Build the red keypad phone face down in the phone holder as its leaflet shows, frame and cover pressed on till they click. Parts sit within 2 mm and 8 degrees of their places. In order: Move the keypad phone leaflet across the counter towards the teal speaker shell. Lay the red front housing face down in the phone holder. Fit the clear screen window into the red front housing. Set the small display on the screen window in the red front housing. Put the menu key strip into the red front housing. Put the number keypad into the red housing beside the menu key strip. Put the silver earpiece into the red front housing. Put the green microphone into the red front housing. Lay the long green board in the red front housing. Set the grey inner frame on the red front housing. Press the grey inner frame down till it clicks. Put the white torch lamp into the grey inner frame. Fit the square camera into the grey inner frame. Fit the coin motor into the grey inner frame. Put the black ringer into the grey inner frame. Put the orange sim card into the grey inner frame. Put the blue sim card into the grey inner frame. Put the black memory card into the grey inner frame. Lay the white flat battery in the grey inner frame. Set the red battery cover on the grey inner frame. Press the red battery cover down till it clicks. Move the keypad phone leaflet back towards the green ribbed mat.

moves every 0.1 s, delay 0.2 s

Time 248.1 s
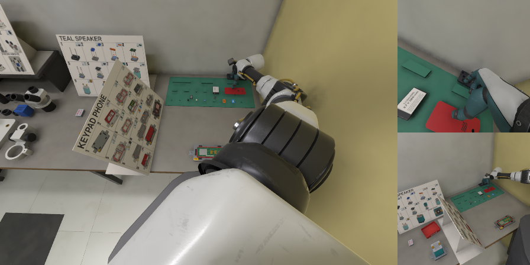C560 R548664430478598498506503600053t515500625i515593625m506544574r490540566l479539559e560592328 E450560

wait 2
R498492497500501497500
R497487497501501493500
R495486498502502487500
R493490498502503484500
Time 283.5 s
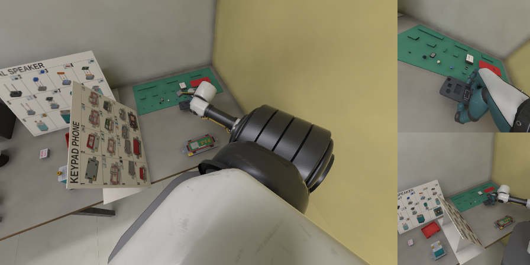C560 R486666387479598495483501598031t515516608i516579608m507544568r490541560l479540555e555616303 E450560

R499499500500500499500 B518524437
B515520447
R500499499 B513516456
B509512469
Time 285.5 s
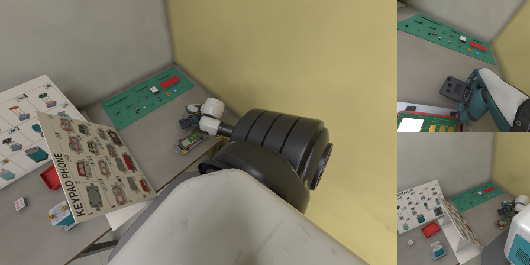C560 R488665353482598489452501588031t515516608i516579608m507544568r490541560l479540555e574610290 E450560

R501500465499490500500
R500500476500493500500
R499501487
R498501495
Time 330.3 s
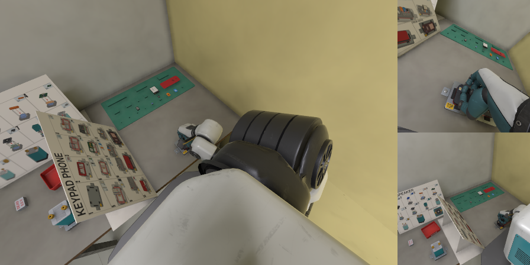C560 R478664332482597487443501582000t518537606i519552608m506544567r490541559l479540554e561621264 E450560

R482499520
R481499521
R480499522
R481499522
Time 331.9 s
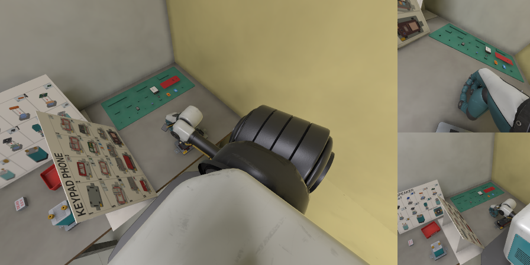C560 R463671351482597487443501582000t518537606i519551607m506544567r490541559l479540554e541629279 E450560

R500501499t500499500i500501500
Rt500497500i500504500
Rt500494500i499506501
Ri498511501m500499503r500500502l500500502
Rt500498500i498510501m500499505r500499505l500500503
Ri499505500m500500505
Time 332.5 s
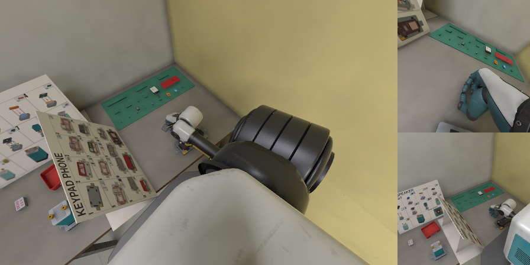C560 R463672351482597486443501582002t517533606i519556608m506544567r490541559l479540554e541629279 E450560

Ri500501500m500500504r500499503
Ri500498500r500500502l500500502
Rm500500502
hold
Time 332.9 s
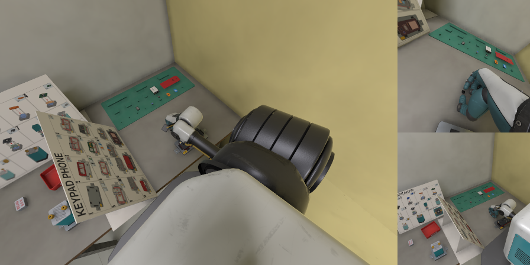C560 R463672351482597486443501582006t517532606i518563608m506543573r490540565l478540557e541629279 E450560

Rr500500501l500499501
hold
Rl501499501
hold
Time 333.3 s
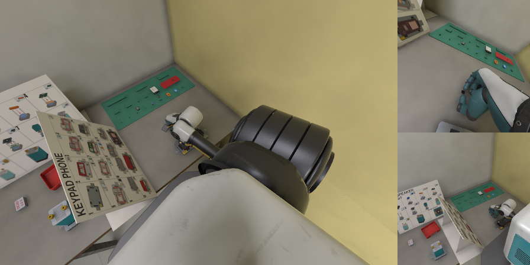C560 R463672351482597486443501582006t517532606i518562608m506543574r490540566l478540559e541629279 E450560

hold
hold
hold
hold
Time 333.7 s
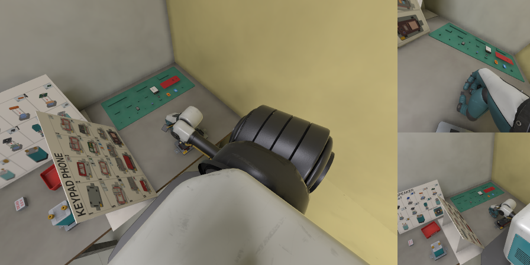C560 R463672351482597486443501582006t517532606i518562608m506543574r490540566l479539560e541629279 E450560

hold
hold
hold
hold
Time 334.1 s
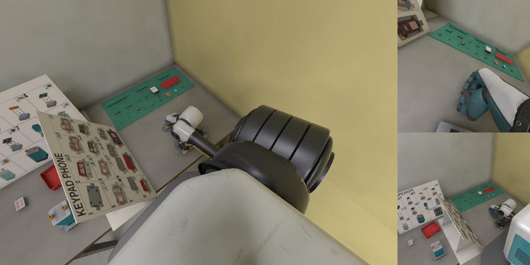C560 R463672351482597486443501582006t517532606i518562608m506543574r490540566l479539560e541629279 E450560

hold
hold
hold
hold
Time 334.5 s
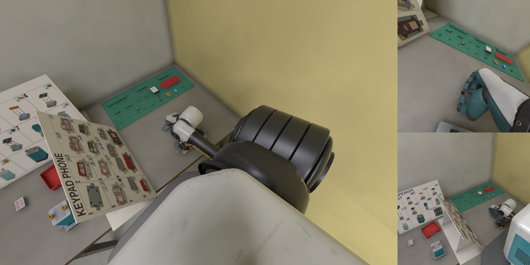C560 R463672351482597486443501582006t517532606i518562608m506543574r490540566l479539560e541629279 E450560

hold
hold
hold
hold
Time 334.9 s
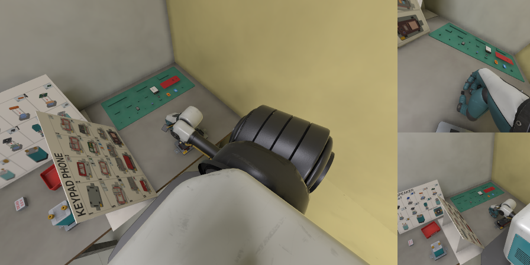C560 R463672351482597486443501582006t517532606i518562608m506543574r490540566l479539560e541629279 E450560

hold
hold
hold
R499499500496498504500
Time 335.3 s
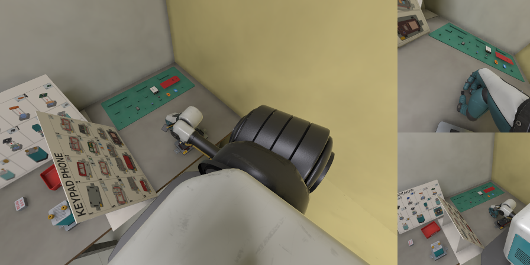C560 R463672351482597486443501582006t517532606i518562608m506543574r490540566l479539560e541629279 E450560

R499499501492496509500
R500500501489495511500
R501500501489494511500
R500500501489494512500
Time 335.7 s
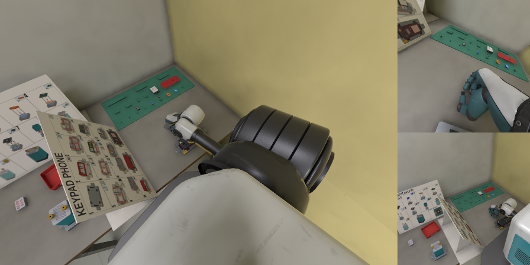C560 R463672351473593477439502579006t517532606i518562608m506543574r490540566l479539560e547626286 E450560

R499500500489495511500
R499500500491496509500
R499499500495497506500
R500499500497499503500
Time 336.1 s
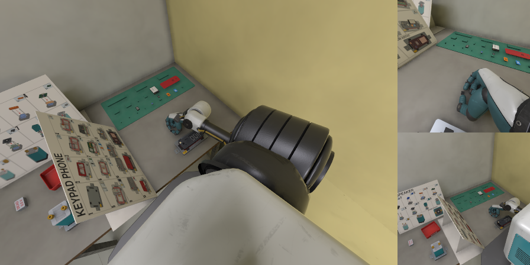C560 R462672350463585462434504575006t517532606i518562608m506543574r490540566l479539560e554621295 E450560

R500500500499500501500
R499500499
R499500499
hold
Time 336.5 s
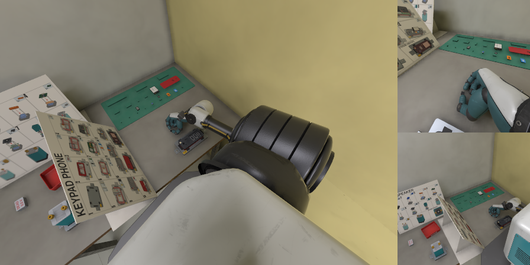C560 R463672351460582459432503573006t517532606i518562608m506543574r490540566l479539560e555620296 E450560

Rt500505500i501495500
hold
Ri501495500
Ri500495500
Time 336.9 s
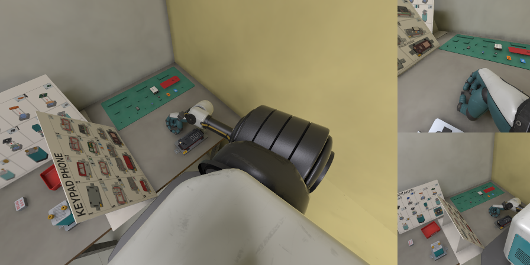C560 R463672351460582459432503573000t517536606i519558608m506543574r490540566l479539560e555620296 E450560

Ri500495500
Rt500498499i500499498
Rt501501498i501498497m500500498r500500497l500500498
Rm500500497l500500497
